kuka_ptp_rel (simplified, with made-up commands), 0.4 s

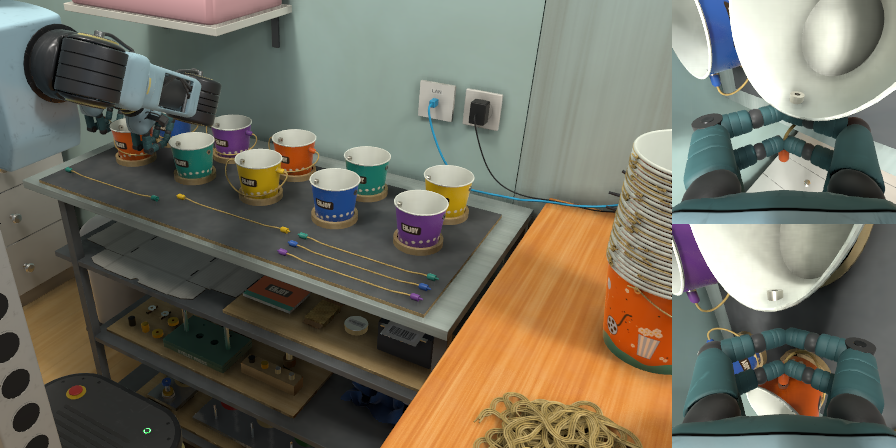R joints 64 0 -90 81 -148 83 87, 504 91 75, 53 0 -85, -85 3 -53, 0, tips 19 -4 110, 19 7 111, -19 7 110, -19 -6 110. L joints 87 64 -114 116 -140 53 -103, 518 268 84, 56 3 -83, -83 -5 -56, 0, tips 19 4 110, 19 -7 111, -19 -7 110, -19 7 110. Torso joints 646. Base. Camera -575 -1047 707, 75 44 -50, 51 -86 1

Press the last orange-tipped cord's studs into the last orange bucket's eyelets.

L: PTP_REL {A1 -0.02, A2 -0.12, A3 0.04, A4 -0.02, A5 0.01, A6 0.07, A7 0.07}
